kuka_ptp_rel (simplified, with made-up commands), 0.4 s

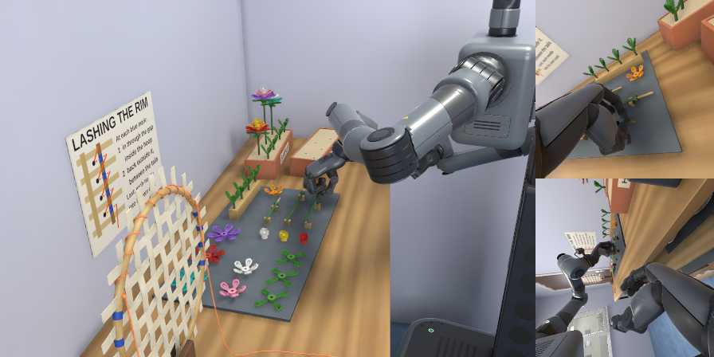R joints -43 16 -10 111 -75 82 -160, 218 -57 941, -34 83 44, 64 55 -53, 50, tips 17 13 124, 27 79 125, 6 80 125, -16 80 121. L joints 29 72 -44 131 -148 89 -88, 439 217 893, 1 0 -100, -85 -52 0, 0, tips 17 -38 107, 24 -51 109, 6 -44 65, -13 -42 57. Torso joints 682. Base. Camera -25 1328 1491, 45 -79 -41, -88 -47 -5

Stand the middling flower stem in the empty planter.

R: PTP_REL {A1 0.08, A2 0.01, A3 0.03, A4 -0.06, A5 0.04, A6 0.02, A7 0.05}
R: GRIP(50.3)
L: PTP_REL {A1 0.82, A2 -0.47, A3 6.04, A4 2.47, A5 1.94, A6 0.70, A7 10.21}
L: GRIP(0.3)
L: SET_thumb({thumb_x 0.4, thumb_y 1.9, thumb_z 0.8})
L: SET_middle({middle_x 0.0, middle_y -1.0, middle_z 0.3})
